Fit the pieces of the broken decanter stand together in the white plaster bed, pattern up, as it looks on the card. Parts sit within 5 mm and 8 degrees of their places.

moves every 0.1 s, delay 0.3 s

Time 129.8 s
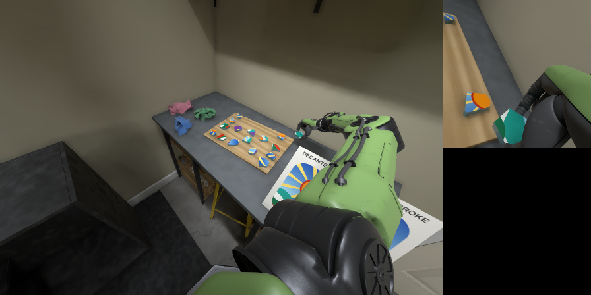C546 R609639405491599514490485598025t516520624i515574625m506545563r490543555e591564312 E460545

R487487480501501499500 B500500458
R487489482 B500500477
hold
R494496487
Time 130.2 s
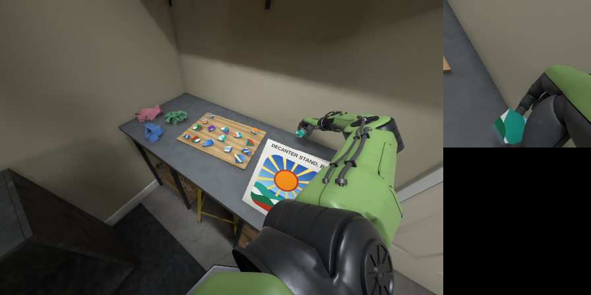C546 R609639406490598515490484598025t515520624i515574625m506545563r490543555e588564312 E460545

hold
hold
hold
R493492484
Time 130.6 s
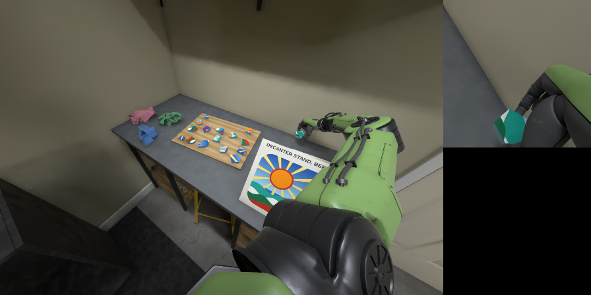C546 R609640406490598515490484598025t515520624i515574625m506545563r490543555e591564310 E460545

hold
hold
hold
hold
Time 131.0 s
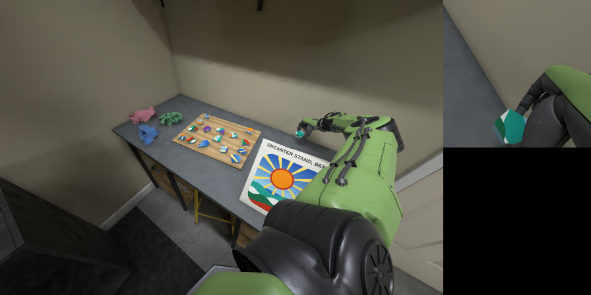C546 R609639406490598515490484598025t515520624i515574625m506545563r490543555e592564310 E460545

hold
R493488485e500494501
R493480485e500486501
R493470484e499479501
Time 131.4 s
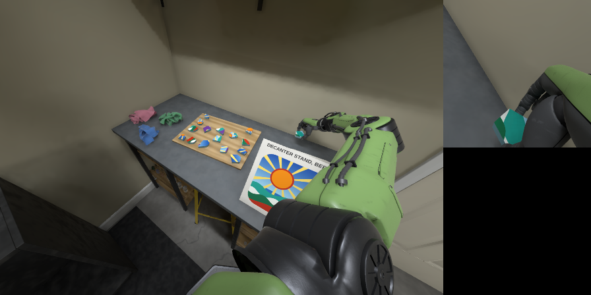C546 R609639406490598515490484598025t515520624i515574625m506545563r490543555e592564310 E460545

R493464483e499475501
R493463483e499474502
R493466484e499475502
R492468484e499475501
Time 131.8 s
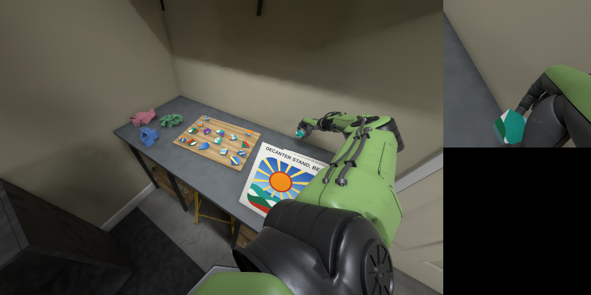C546 R609639406490598515490484598025t515520624i515574625m506545563r490543555e591565310 E460545

R492470483e500476500
R492474483e501478499
hold
hold
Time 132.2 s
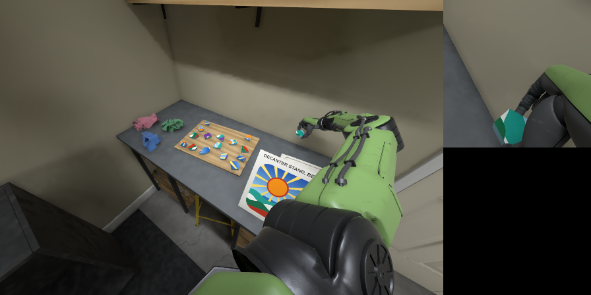C546 R609638406490598515490484598025t515520624i515574625m506545563r490543555e591565310 E460545

R493493484
hold
hold
R491499474498497500500
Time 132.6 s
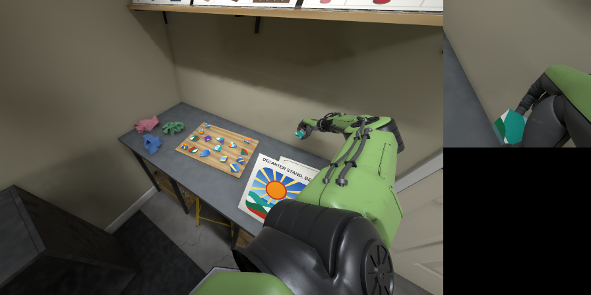C546 R609639406490598515490484598025t515520624i515574625m506545563r490543555e592564310 E460545

R490508464496493501500
R488517453493488501500
R486521446492485502500
R484522439491483503500
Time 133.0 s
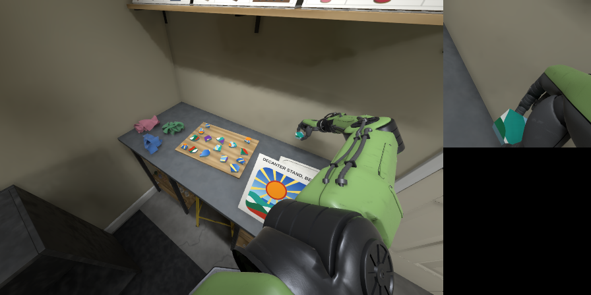C546 R609641403490599513487486598025t515520624i515574625m506545563r490543555e592564310 E460545

R483522435491481504500
R484520432492481504500
R485518433494482505500
R486514437495484505500
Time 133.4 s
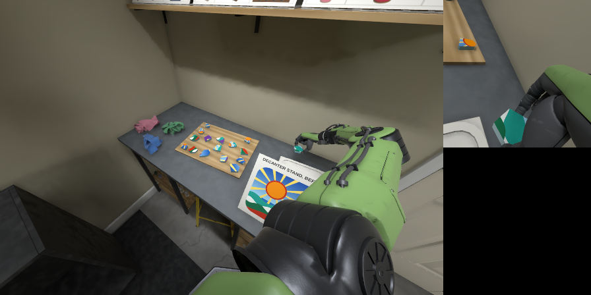C546 R606653386485599498466497594025t515520624i515574625m506545563r490543555e595569306 E460545

R487510444497487505500
R489506453498491503500
R490502463499494502500
R492496475
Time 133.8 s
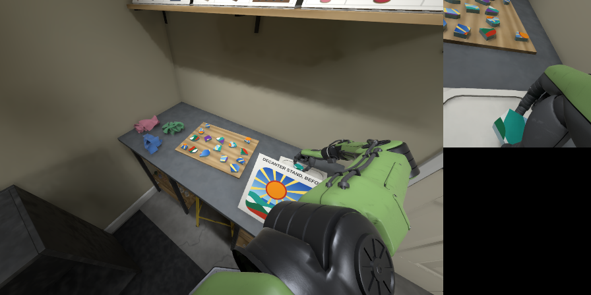C546 R603664365481597486444501583025t515520624i515574625m506545563r490543555e598574300 E460545

R493492484500499501500
hold
hold
R494493489500500499500
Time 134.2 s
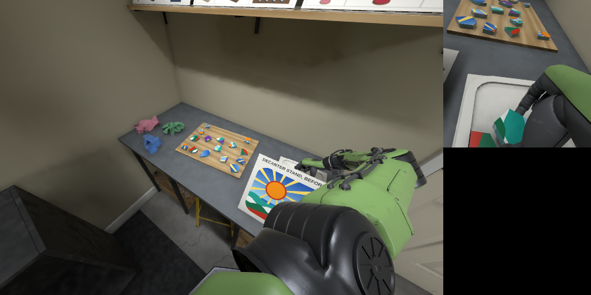C546 R603669356479596483438500579025t515520624i515574625m506545563r490543555e601576295 E460545

R495495489501501498500
R495496489
R494494489502501498500
R494493488
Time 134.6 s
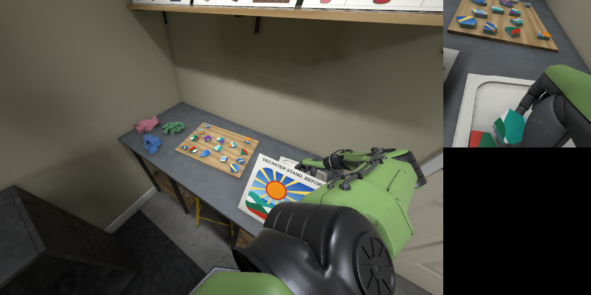C546 R603669356479596483438501578025t515520624i515574625m506545563r490543555e601576295 E460545

R494491487
R495491486
R495491487500501500500
hold
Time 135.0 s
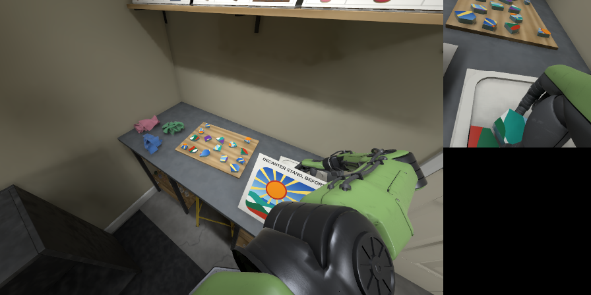C546 R603670356481597484439501579025t515520624i515574625m506545563r490543555e601577295 E460545

R494491488
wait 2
R493491489501500500500
R494492489
R494492489501500501500
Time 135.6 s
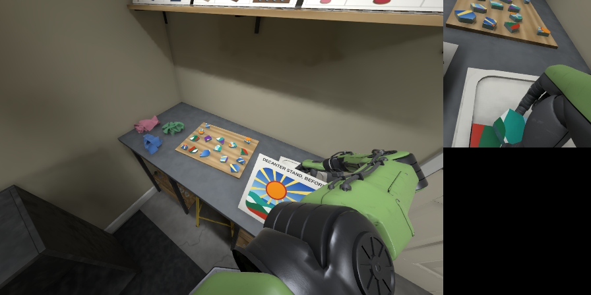C546 R604671355481597484439501579024t515520624i515574625m506545563r490543555e601577294 E460545

hold
hold
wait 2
R494491490
hold
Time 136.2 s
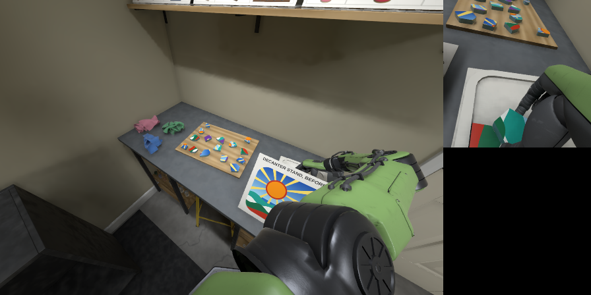C546 R604670355480597484439500579024t516520624i515574625m506545563r490543555e601577295 E460545

R493491490500500500500
R493491489
R493490489
hold
hold
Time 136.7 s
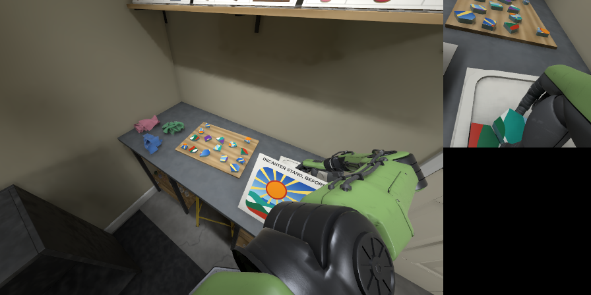C546 R604670355480597484439500579025t516520624i515574625m506545563r490543555e601577295 E460545

hold
Rt499509499
Rt500504500i501495500
Rt501500500i500501500
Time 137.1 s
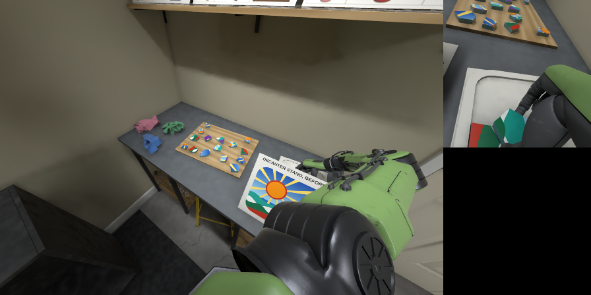C546 R604670355480597484439501579025t516520624i515574625m506545563r490543555e601577294 E460545

Rt501499500i500502500
Rt500497500i500503500
Rt500496500i500503500
Rt499495500i500504500m500499504r500499503
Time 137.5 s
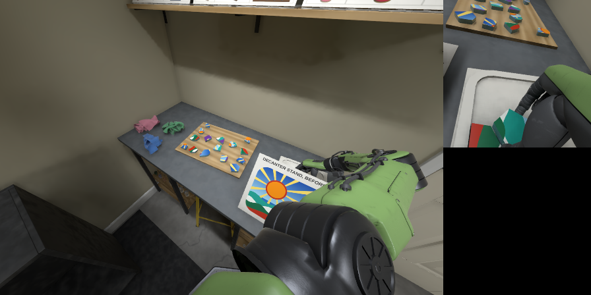C546 R604670355480597484439500579026t516519624i515576626m506545563r490543555e601577294 E460545

Rt499495500m500498507r500499505
Rt499497500m500498507r500499507
Rm500500506r500499506
Rm500501505r500499505
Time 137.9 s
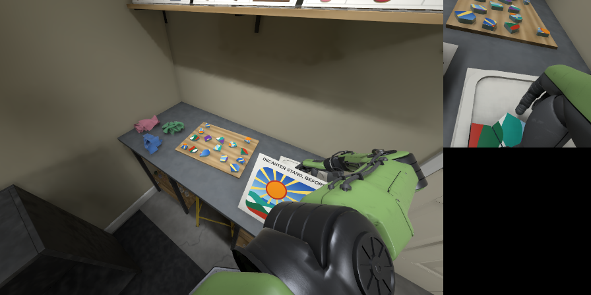C546 R604670355480597484439500579032t516515624i515579625m506544565r490542557e601577294 E460545

hold
R494490490501500500500m500500502r500499502
hold
Rr500500501
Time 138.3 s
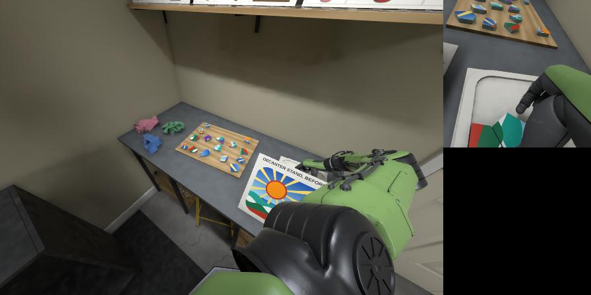C546 R604670355480597484439500579034t515513624i515580625m506544573r490541564e601577294 E460545

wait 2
R493488489500500501500t500495500i500506500
R493486489
R493485489499499501500
R492485489499498501500i500501500
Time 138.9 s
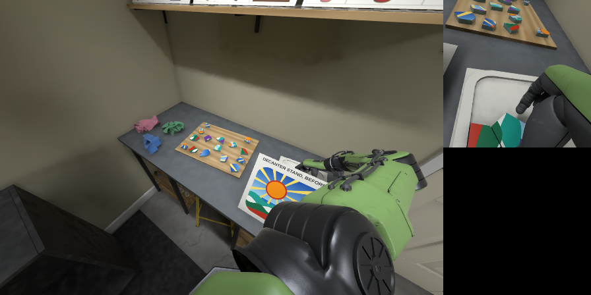C546 R604670355480597485439500579034t515513624i515581625m506544574r490540566e601577294 E460545

R491484491501495499500
R489484493504490498500
R486482495507485497500
R484480496508481496500
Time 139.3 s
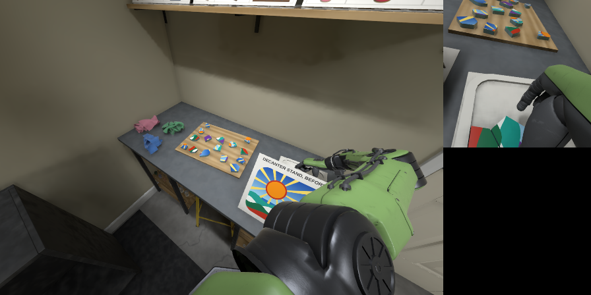C546 R604668355479596483437500578042t515508624i515586625m506544574r490540566e601577295 E460545

R483477498509478496500
R482477498510477496500
R482477498511476496500
R482478497510476496500
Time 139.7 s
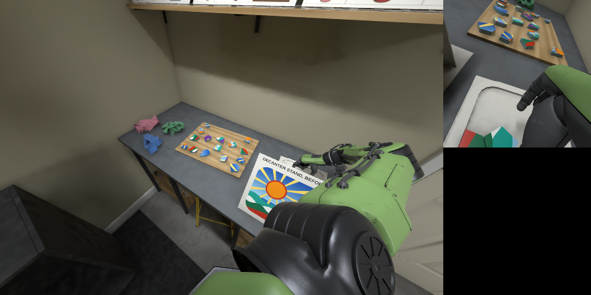C546 R602664358486598488421496561042t515508624i515586625m506544574r490540566e599574298 E460545

R482478497510476496500
R482478497510477497500
R483479496510479497500
R485480494508481498500
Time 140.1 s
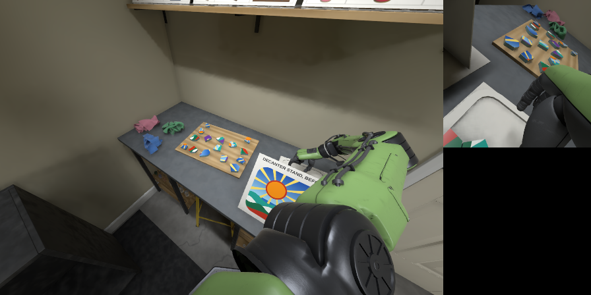C546 R597659363494600499405494531042t515508624i515586625m506544574r490540566e597570303 E460545

R486483492506485498500
R488485490505489499500
R490488488
hold
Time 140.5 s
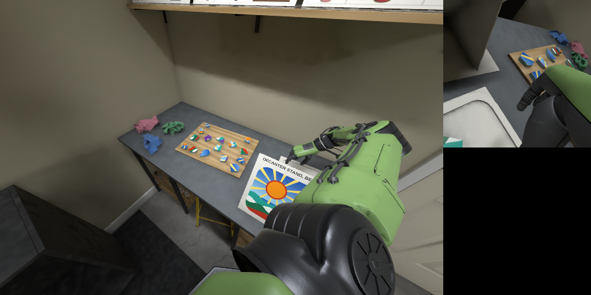C546 R593654367495599510400495501042t515508624i515586625m506544574r490540566e594566308 E460545

hold
B500500501
B500500508
B500500520
R492490487 B500500536
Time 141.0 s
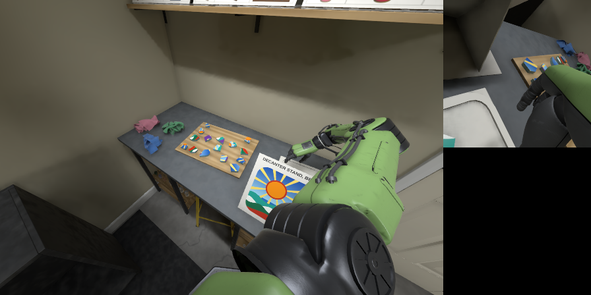C546 R592653368495599513400496494042t515508624i515586625m506544574r490540566e592565309 E460545

B500500551
R491491488 B500500562
R491491487501499499500 B500500570
B500500575
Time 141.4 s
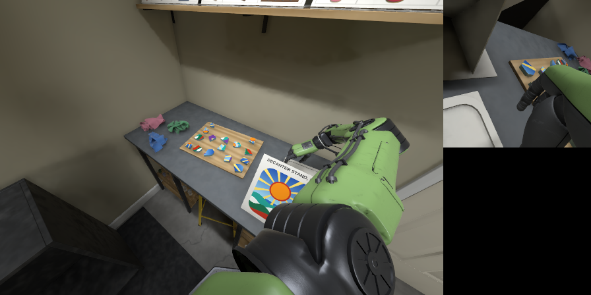C546 R592653368495599513400495494042t515508624i515586625m506544574r490540566e592565309 E460545

R493490486 B500500577
B500500577
B500500572
B500500563
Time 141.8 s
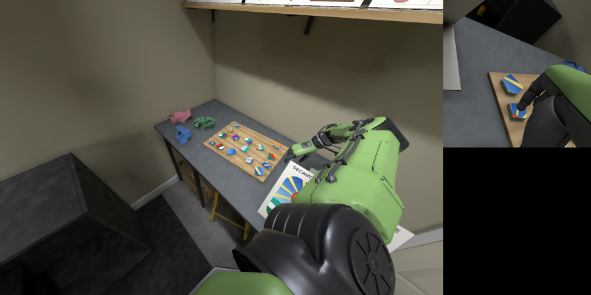C546 R592653368495599514400496493042t515508624i515586625m506544574r490540566e592565309 E460545

B500500552
R491494492 B501500539
R496492486 B500500523
R498494488500501500500
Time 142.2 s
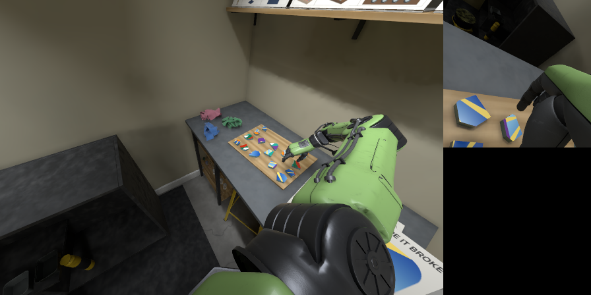C546 R587653371495599514400496493042t515508624i515586625m506544574r490540566e586564315 E460545

R498497492
R497497494
R494495493
hold
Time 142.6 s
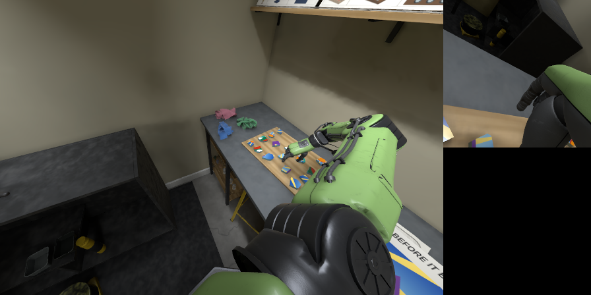C546 R588652371495599514400496493042t515508624i515586625m506544574r490540566e587564316 E460545

hold
hold
hold
hold
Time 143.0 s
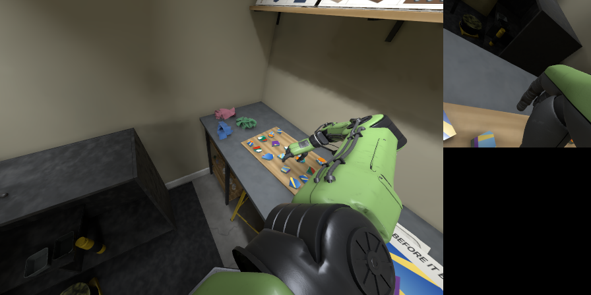C546 R588653371495599513400496493042t515508624i515586625m506544574r490540566e587564315 E460545

hold
R495489495
R496485498
R495487497
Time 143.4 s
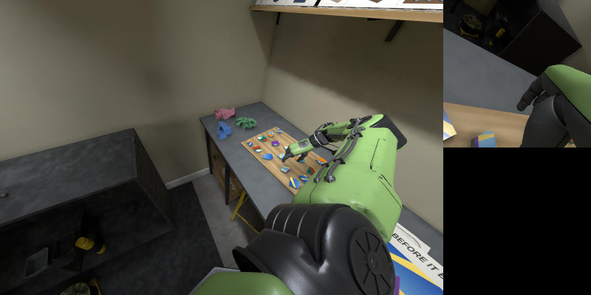C546 R588653371495599513400496493042t515508624i515586625m506544574r490540566e587564315 E460545

hold
hold
R494495492
R494496492
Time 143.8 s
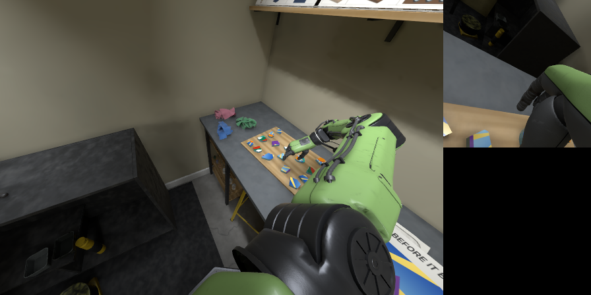C546 R588650372495599513400496493042t515508624i515586625m506544574r490540566e586564316 E460545

R494500492e503508496
R494508492e503516496
R494516492e504523496
R494522493e504527495
R494523493e504527495
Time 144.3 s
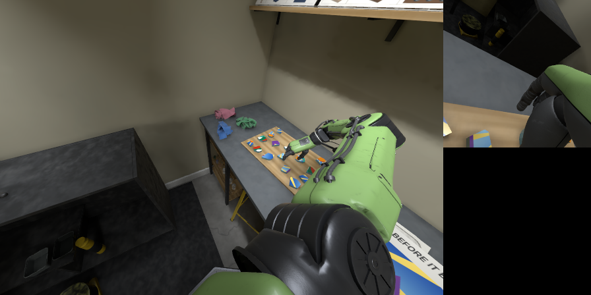C546 R588650372495599513400496493042t515508624i515586625m506544574r490540566e586563316 E460545

R495522493e504527496
R495519493e503527496
R495514493e503526497
R494506493e502518497
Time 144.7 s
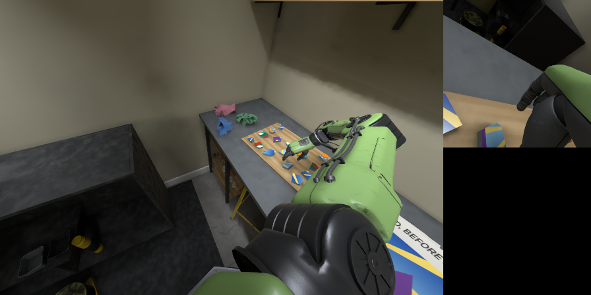C546 R588651372496599514400496494042t515508624i515586625m506544574r490540566e587563316 E460545

hold
hold
hold
hold
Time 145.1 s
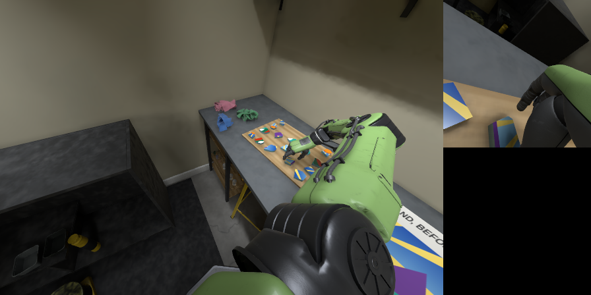C546 R588650372495599513400496493042t515508624i515586625m506544574r490540566e587564316 E460545

R495503493501501498500
R494508494502502496500
R494509493502502496500
R494506493503501498500
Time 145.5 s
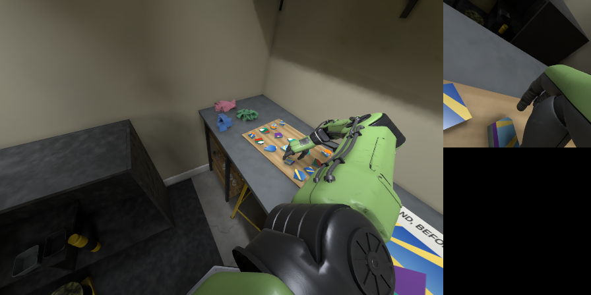C546 R588650372495599513400496493042t515508624i515586625m506544574r490540566e587564316 E460545

R495503493
R495500493502500500500
hold
hold
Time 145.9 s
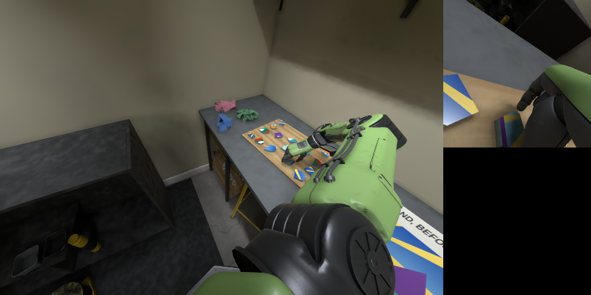C546 R588655373499599517400500495042t515508624i515586625m506544574r490540566e587564315 E460545

hold
Rt500509500i500492500
Rt500513500i500488500
Rt500507500i500493500
Rt500503500r500500499
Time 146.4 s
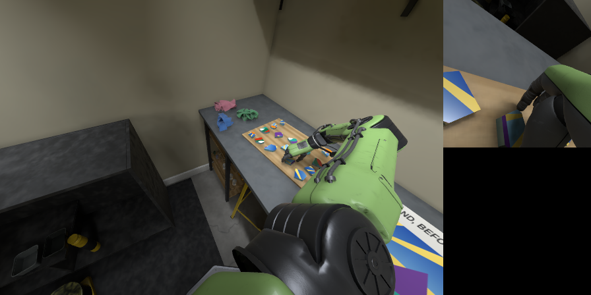C546 R588655373499598518400500495042t515508624i515586625m506544574r490540566e588564315 E460545

Rt501506499i501494499m500500497r500500497
Rt501510499i501490499
R495494493i501491499m500500497r500500497
R495490493499500500500t500512499i501488499m500500497r500500497
R494485493497500500500m500500497
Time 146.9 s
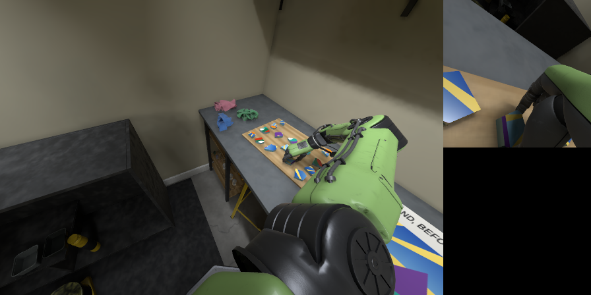C546 R588655373499598518400500495031t515515624i515579625m506544572r490540564e588564315 E460545

R494479493496499501500t500512498m500500497r500500497
R494480493496499501500i501488498m500500497r500500497
R495487493
Rm500500497r500501497
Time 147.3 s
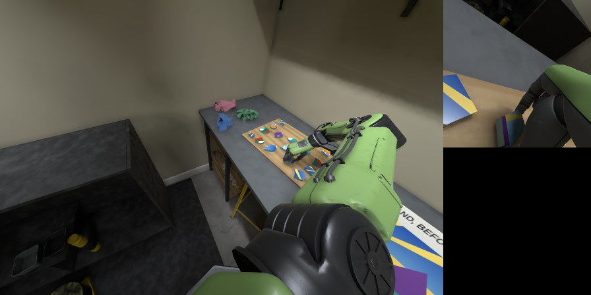C546 R588653373498599515400499495030t515516624i515578626m506544569r490540561e587564315 E460545

hold
R494495492
Rt501513499m500501498r500501499
R494493492500500500500
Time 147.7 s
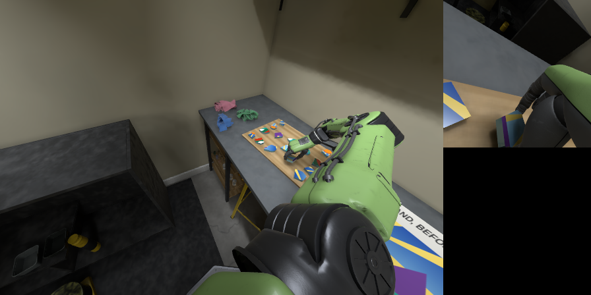C546 R589650373497599512400498494030t515516624i515578625m507544565r490541557e586563317 E460545

R495493492
R495492492499500500500
R494490496499502501500
R492487502500506501500
R490486506500509502500
